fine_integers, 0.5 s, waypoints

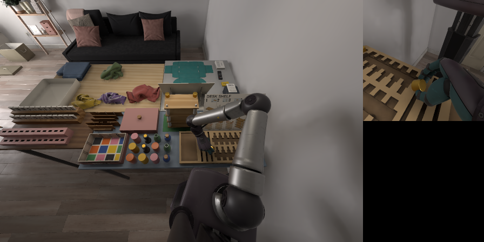R 343 105 85, 17 -47 -87, -85 -51 11, 23, tips 15 28 124, 24 66 126, 6 66 125, -10 40 59, -21 40 53. Camera 7 182 868, 49 20 -85, 38 -92 0
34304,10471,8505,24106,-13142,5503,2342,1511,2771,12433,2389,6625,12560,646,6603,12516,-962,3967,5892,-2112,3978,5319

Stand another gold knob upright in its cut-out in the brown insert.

39372,-754,9726,27426,-10841,1543,843,1511,3872,12133,2282,5994,12463,636,6180,12388,-1059,4140,5642,-2120,4084,5122
